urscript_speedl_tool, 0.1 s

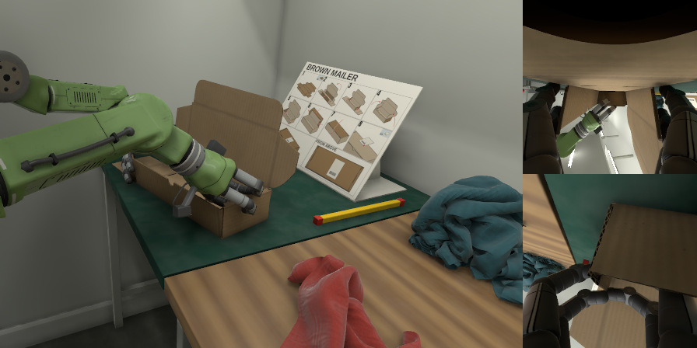R 4 319 635, 64 65 41, -69 25 68, 7, tips 17 -13 131, 18 9 127, -18 2 130, -18 -9 125. L -212 344 830, 62 44 -65, 72 0 69, 126, tips 19 72 147, 18 -73 147, -18 -74 146, -18 75 146. Base. Camera 371, 4 38 93, 100 -9 0

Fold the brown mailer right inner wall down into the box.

speedl(in_tool([0.016, -0.006, 0.014, 0.00, 0.00, 0.00]), a=5) # right
rq_move(255) # right
set_thumb([0.000, 0.000, 0.000]) # right
set_index([0.000, 0.000, 0.000]) # right
set_middle([0.000, 0.000, 0.000]) # right
set_ring([0.000, 0.000, 0.000]) # right
speedl(in_tool([0.000, 0.000, 0.000, 0.00, 0.00, 0.00]), a=5) # left
rq_move(0) # left
set_thumb([0.000, 0.014, -0.001]) # left
set_index([0.000, 0.000, 0.000]) # left
set_middle([0.000, 0.014, 0.004]) # left
set_ring([0.000, 0.000, 0.000]) # left
set_base([0.000, 0.000, 0.00])
